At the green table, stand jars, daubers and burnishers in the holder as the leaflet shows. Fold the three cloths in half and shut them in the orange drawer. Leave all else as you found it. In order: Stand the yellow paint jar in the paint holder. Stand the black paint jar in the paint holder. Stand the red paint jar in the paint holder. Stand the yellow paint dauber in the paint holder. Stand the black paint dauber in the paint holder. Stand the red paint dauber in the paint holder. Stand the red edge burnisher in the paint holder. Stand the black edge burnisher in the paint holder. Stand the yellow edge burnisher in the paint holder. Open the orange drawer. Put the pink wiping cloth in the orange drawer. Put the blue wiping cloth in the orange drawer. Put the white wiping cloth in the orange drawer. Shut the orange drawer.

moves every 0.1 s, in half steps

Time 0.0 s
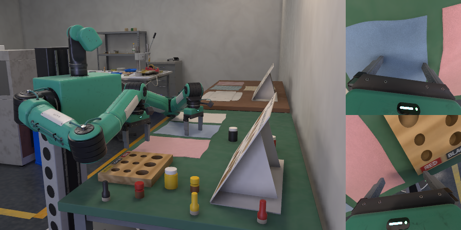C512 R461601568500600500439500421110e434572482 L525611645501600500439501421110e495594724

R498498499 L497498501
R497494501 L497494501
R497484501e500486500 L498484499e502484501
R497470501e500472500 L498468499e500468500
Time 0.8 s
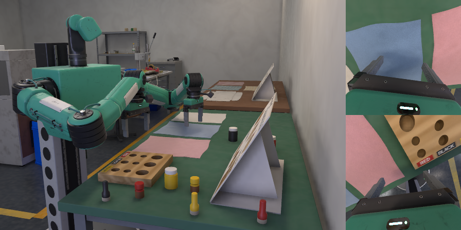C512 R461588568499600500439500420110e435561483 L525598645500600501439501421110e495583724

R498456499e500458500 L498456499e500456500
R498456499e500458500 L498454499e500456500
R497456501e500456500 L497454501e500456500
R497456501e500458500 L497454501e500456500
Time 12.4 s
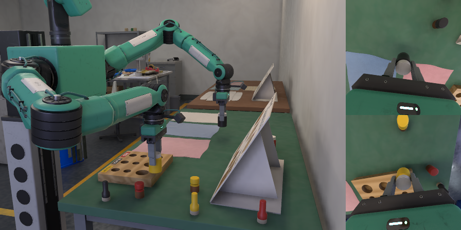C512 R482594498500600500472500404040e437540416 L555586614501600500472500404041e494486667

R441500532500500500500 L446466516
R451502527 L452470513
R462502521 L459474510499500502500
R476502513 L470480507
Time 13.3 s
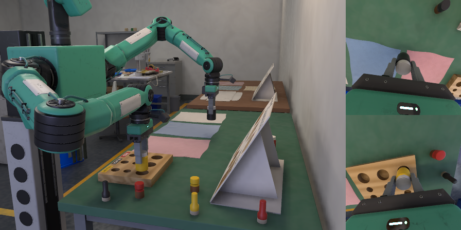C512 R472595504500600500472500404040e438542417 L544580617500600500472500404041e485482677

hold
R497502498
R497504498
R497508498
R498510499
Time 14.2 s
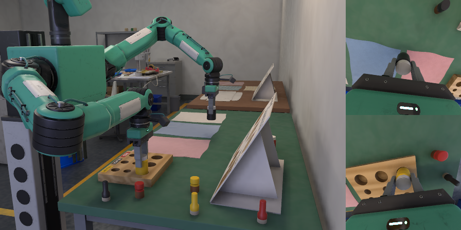C512 R472598503500600500472500404040e438543417 L545580617500600500472500404041e485482677

R497504501
R497502501
hold
R498500499
hold
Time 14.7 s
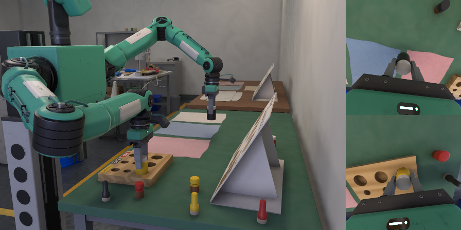C512 R472599503500600500472500404040e438544417 L545580617500600500472500404041e485482677

hold
R498504499
R498510499
R497512501
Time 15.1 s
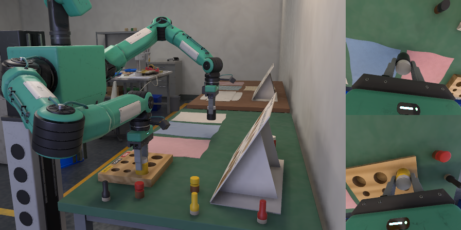C512 R472601503500600500472500404040e438545417 L545580617500600500472500404041e485482677

R497512501
R498510499
R498506499
R498502499
R498504499
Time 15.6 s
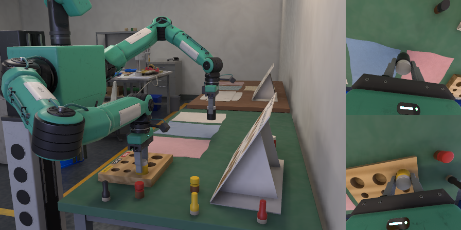C512 R472603503500600500472500404040e437546417 L544580617500600500472500404041e485482677

hold
hold
R498504499500500500517
hold
hold
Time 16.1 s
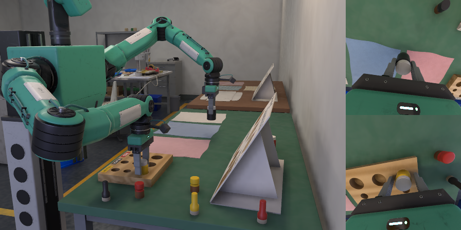C512 R472603503500600500472500404057e437546417 L545580617500600500472500404041e485482677

hold
hold
hold
hold
R498492499
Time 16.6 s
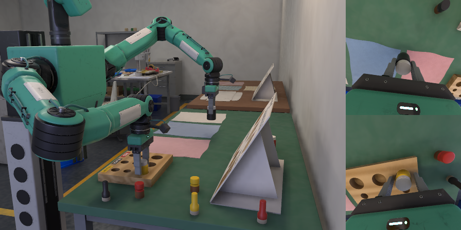C512 R472603503500600500472500404057e437546417 L545580617500600500472500404041e485482677

R498482499
R497470501
R498460499
R501454494
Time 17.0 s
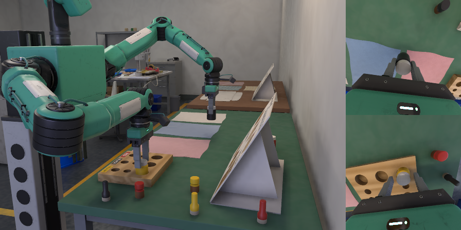C512 R472597503500600500472500404057e438543417 L545580617500600500472500404041e485482677

R507452485501500498503
R517462473
R528472458500500500496
R540484442e473478479
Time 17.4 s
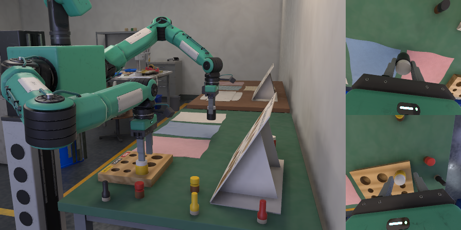C512 R477589497500600500472500404057e435539414 L544580617500600500472500404041e485482677

R547494430500500500496
R553498424
R553500424500500500496
R553500424
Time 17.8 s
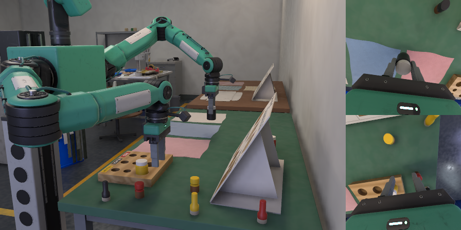C512 R489589481500600501472501404048e429536410 L544580617500600500472500404041e485482677

R551500423498500499497
R554500423
R553498424498500499497
R553498424
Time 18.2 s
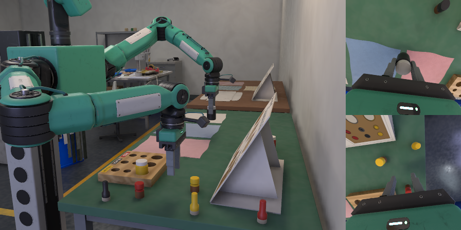C512 R500590465500600500473500404042e426535409 L544580617500600500472500404041e485482677

R553500424
R549502431
R540506442
R529510456
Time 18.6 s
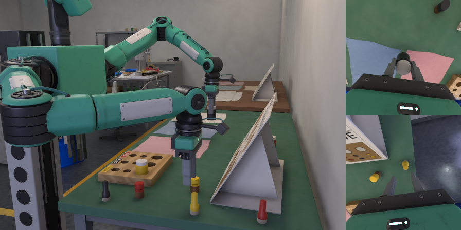C512 R510591452500600500473500404042e427535409 L545580617500600500472500404041e485482677

R520512470499500497503
R509510485
R501508494500500500495
R498504499
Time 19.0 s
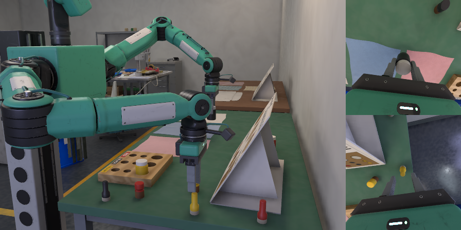C512 R512593449500600500473500404040e427536409 L544580617500600500472500404041e485482677

hold
hold
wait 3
L497496505
L496494511500498500500
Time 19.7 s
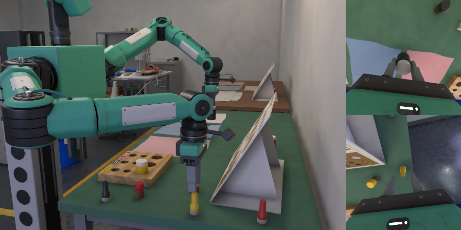C512 R513593449500600500473500404040e427536409 L544579618500600500472500404041e485482677

L496492519500494500500
L494488525500492500500e490494508
L492486533500492500500e483490513
R497500501 L488486539500492500500e479496520
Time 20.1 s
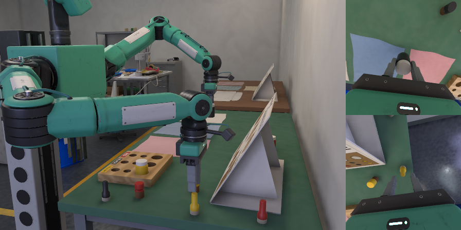C512 R513593449500600500473500404040e427536409 L544577624500600500478500403041e481481680

L485486545502490501500
L483484548503486499500
L482484550501486498500
L478486552500484500500
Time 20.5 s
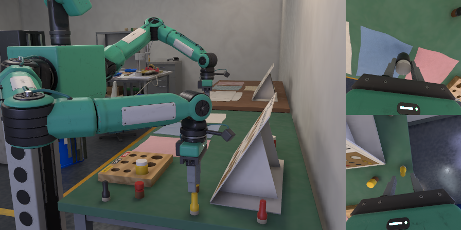C512 R512593449500600500473500404040e427536409 L540575634501600500487500401041e474482687

L473488552500484500500e463504531
L472490551500484500500
L468492549502484501500
L462498547502484501500
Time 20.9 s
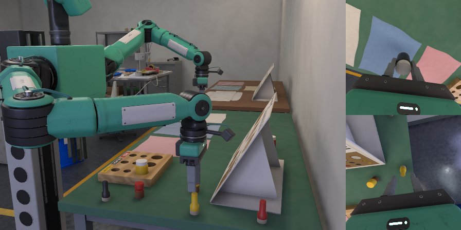C512 R512593449500600500473500404040e427536409 L534573645500600500499500400041e464484696

L460502543502484501500
L458506538500482500500
L456510530500482500500
L452516522502486501500e464532529
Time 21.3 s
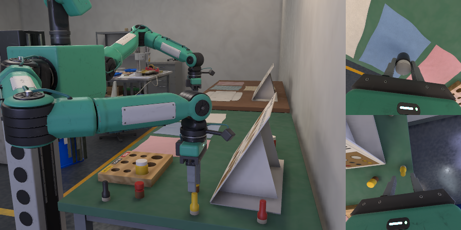C512 R512593449500600500473500404040e427536409 L526575653501600500512500401041e454490703

L449522511502486501500e468546530
L448530497500488500500e474568531
L450532482500490500500e480592533
L458528470e493610526
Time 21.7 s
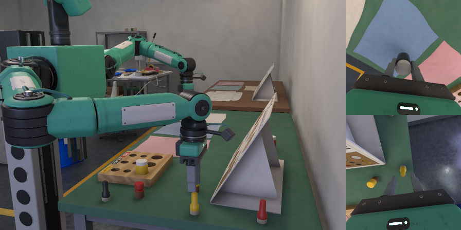C512 R512593449500600500473500404040e427536409 L516582652501600500520500402041e447503710

L467524466e504610516
L473518463e511604509
L475516459500502500500e518588501
L477514453500504500500e525582494
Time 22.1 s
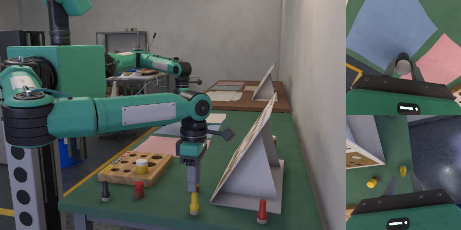C512 R513593449500600500473500404040e427536409 L511586644500600500520500402041e448522713

L479512450502506501500e530574493
L479508445500508500500e535566484
L481504439500510500500e543558479
L480504437500512500500e549550473
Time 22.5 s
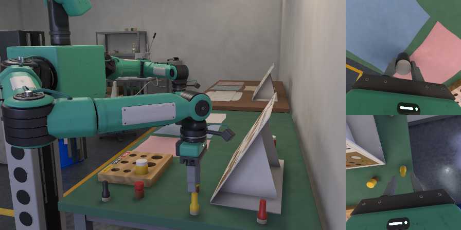C512 R512593449500600500473500404040e427536409 L507589632500600501514501401041e455535710

L481498435500514500500e554542469
L481494435500514500500e554536469
L481492435498514499500e554532465
L482490438498516499500e555520463
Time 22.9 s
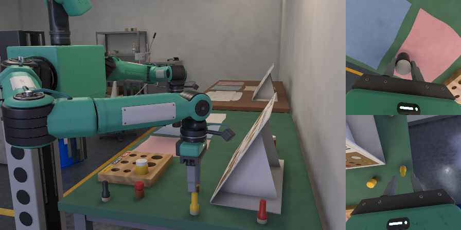C512 R513593449500600500473500404040e427536409 L503588619500600500504500400041e466542704

L481488439500516500500e557516460
L481484442500516500500e556504461
L483482447500516500500e552496464
L482482452500516500500e549496462
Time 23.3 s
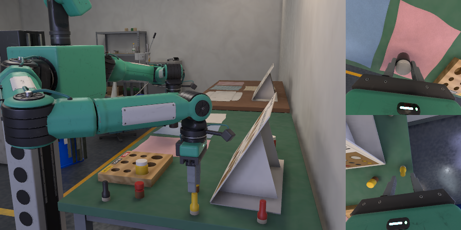C512 R512593449500600500473500404040e427536409 L500585607500600500492500400041e477543696

L482480456500516500500e545492464
L484482460500514500500e541486466
L486482466499514502500e534482474
L485482470499512502500e531480472
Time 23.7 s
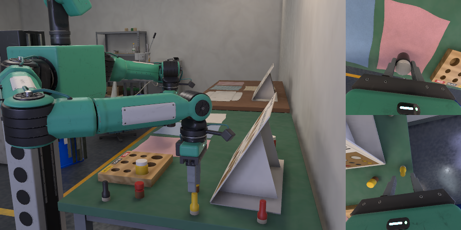C512 R513593449500600500473500404040e427536409 L497582598500600500482500402041e485540689

L487484476500512500500e526484476
L489484479498510499500e521482477
L491486483498508499500e516482484
L491488488500506500500e514486488
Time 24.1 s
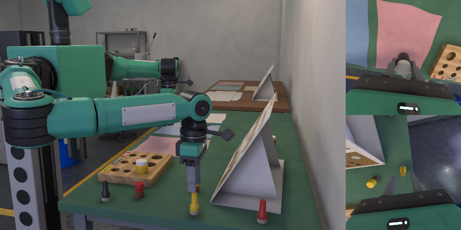C512 R512593449500600500473500404040e427536409 L495579594500600500475500403041e490536686

L494490491500506500500e511490490
L494492494500504500500e508492491
Le505494496
Re502498501 L497496498
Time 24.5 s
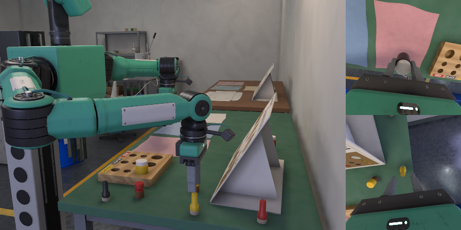C512 R512593449500600500473500404040e427537409 L495578593500600500473500404041e491535684

L498498499
hold
hold
L498498499
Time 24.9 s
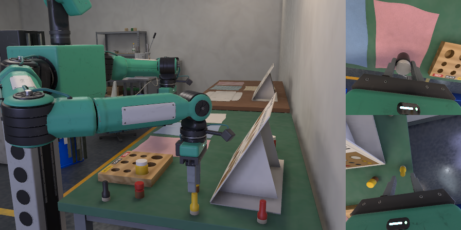C512 R512593449500600500473500404040e427536409 L495578593500600500473500404041e491534684

L496498491
L494500480
L488504462
L485508447
